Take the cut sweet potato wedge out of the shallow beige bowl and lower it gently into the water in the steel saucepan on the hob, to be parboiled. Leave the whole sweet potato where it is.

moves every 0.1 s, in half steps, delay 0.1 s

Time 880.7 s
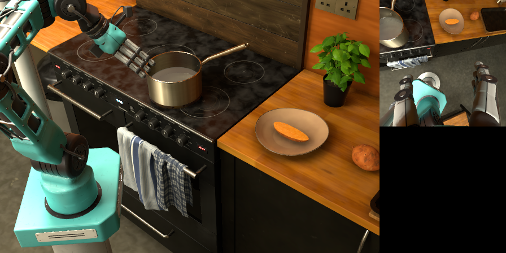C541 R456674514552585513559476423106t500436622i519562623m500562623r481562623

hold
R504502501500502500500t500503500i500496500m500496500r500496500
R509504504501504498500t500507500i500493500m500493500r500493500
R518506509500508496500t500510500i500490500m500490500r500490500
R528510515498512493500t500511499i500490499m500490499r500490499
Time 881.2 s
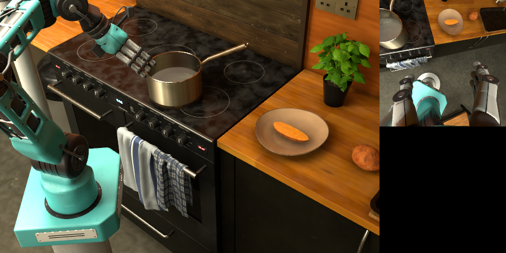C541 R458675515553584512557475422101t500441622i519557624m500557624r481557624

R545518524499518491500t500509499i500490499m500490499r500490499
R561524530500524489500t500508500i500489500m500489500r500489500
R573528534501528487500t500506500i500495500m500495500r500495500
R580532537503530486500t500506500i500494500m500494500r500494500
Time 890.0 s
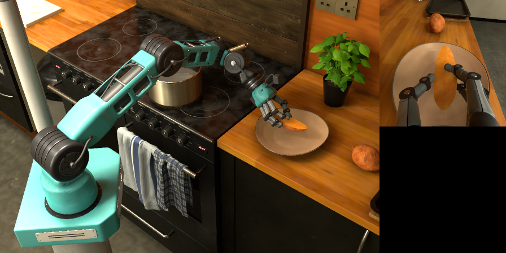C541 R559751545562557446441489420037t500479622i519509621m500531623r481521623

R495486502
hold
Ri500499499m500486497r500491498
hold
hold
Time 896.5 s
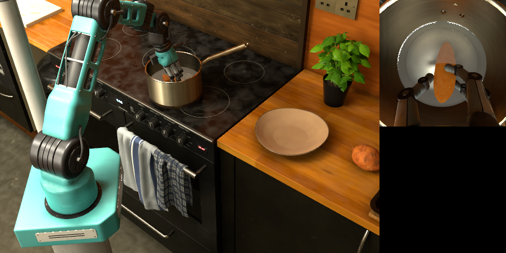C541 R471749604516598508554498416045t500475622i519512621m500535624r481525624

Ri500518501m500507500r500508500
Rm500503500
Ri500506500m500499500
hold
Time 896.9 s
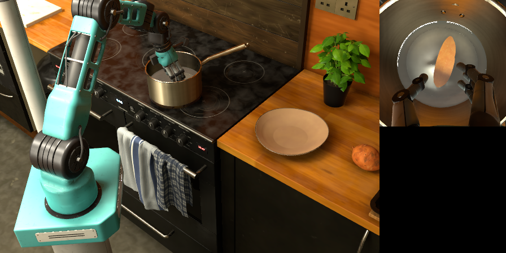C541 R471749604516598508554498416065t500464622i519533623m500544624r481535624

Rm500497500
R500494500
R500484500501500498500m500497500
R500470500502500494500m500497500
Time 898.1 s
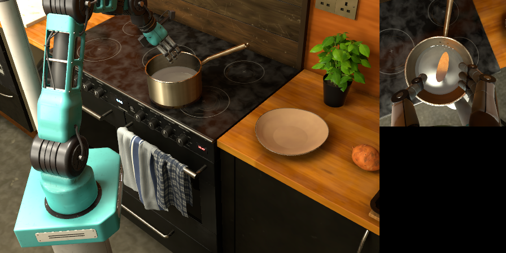C541 R470721602544588520553494415058t500463622i519535623m500536624r481536623

R489448479513500471500
R489458479512500475500
R491468479509500478500
R492476482507500481500
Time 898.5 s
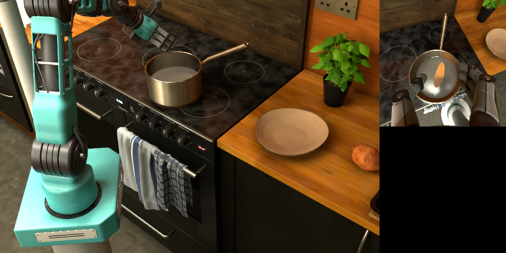C541 R468709598561574529551491414058t500463622i519535623m500536624r481536623

R493484484506500485500
R496490488504502491500
R498494493502502494500
R499498497
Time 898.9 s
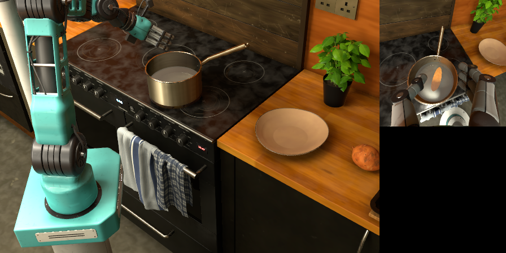C541 R467705595569566532550489414058t500463622i519535623m500536624r481536623

hold
hold
hold
hold
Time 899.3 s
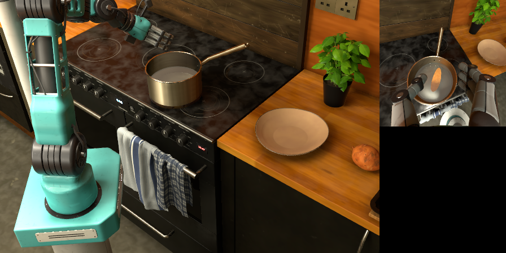C541 R466705594570564532549489414058t500463622i519535623m500536624r481536623

hold
hold
hold
hold
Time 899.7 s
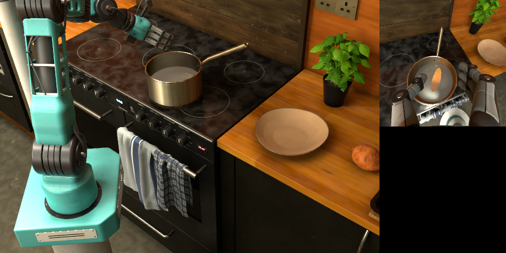C541 R466705594570564532549489414058t500463622i519535623m500536624r481536623

hold
hold
hold
hold
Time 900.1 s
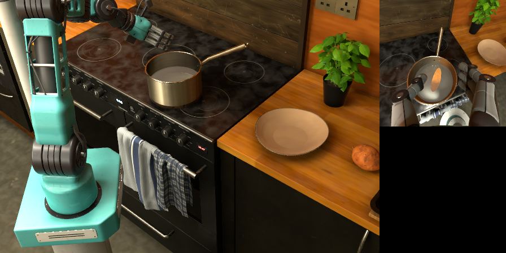C541 R466705594570564532549489414058t500463622i519535623m500536624r481536623

hold
hold
hold
hold
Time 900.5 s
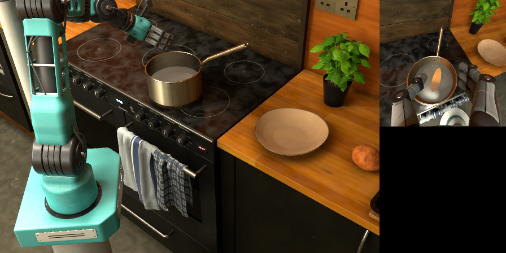C541 R466705594570564532549489414058t500463622i519535623m500536624r481536623

done
